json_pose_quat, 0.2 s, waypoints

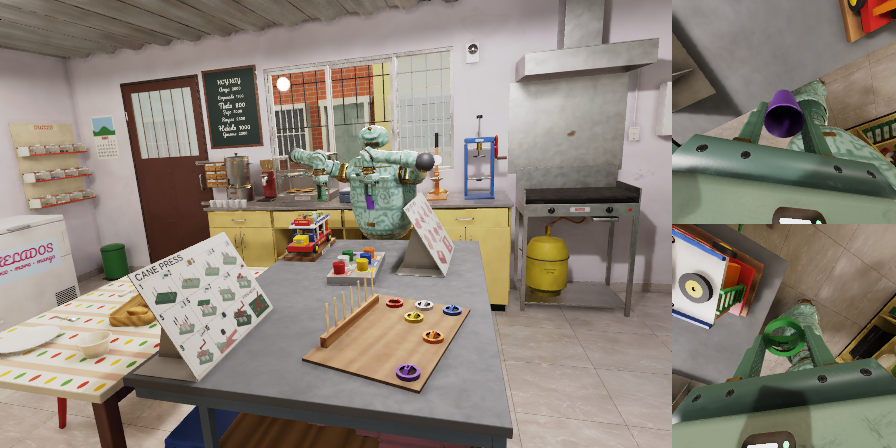R 400 -139 1087, -1 0 -100, -43 -90 0, 53. L 353 152 1092, 0 0 -100, -26 -97 0, 46. Base. Camera 1979 1378 1413, -72 -66 -21, -66 75 -7
{"right": {"position": [0.400, -0.139, 1.087], "rotation": [0.000, -0.976, 0.220, 0.004], "gripper": 0.053}, "left": {"position": [0.353, 0.152, 1.092], "rotation": [0.002, 0.991, -0.131, 0.001], "gripper": 0.046}, "base": [0.000, 0.000, 0.000]}

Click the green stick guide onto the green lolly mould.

{"right": {"position": [0.399, -0.138, 1.087], "rotation": [-0.001, -0.976, 0.220, 0.003], "gripper": 0.042}, "left": {"position": [0.352, 0.153, 1.092], "rotation": [0.003, 0.991, -0.131, 0.003], "gripper": 0.042}, "base": [0.015, -0.041, -0.035]}
